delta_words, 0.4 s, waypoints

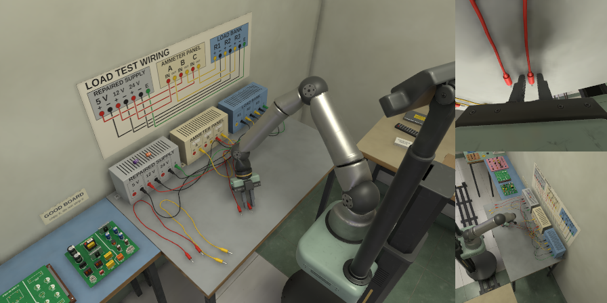R 80 1052 833, 17 87 -47, 94 0 33, 21. Base. Camera 1868, -1 67 74, 100 1 0

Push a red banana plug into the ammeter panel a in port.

R up 4 tipaway 0 close 21 B500500500
